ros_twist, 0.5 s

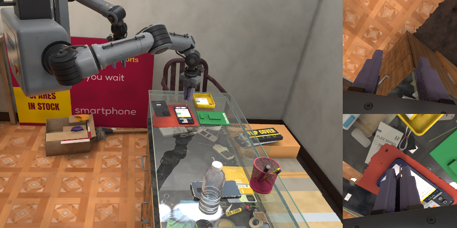R 644 -178 1024, 0 0 -100, 43 -90 0, 9. L 474 253 1061, 0 -1 -100, 100 0 0, 50. Base. Camera -258 -1244 1723, 52 69 -50, 82 -56 9

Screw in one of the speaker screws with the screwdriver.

right_twist: {linear: {x: -0.005, y: 0.002, z: -0.003}, angular: {x: 0.00, y: 0.00, z: 2.25}}
right_gripper: {position: 0.000}
left_twist: {linear: {x: 0.000, y: 0.000, z: 0.000}, angular: {x: 0.00, y: 0.00, z: 0.00}}
left_gripper: {position: 0.050}
cmd_vel: {linear: {x: 0.000, y: 0.000}, angular: {z: 0.000}}
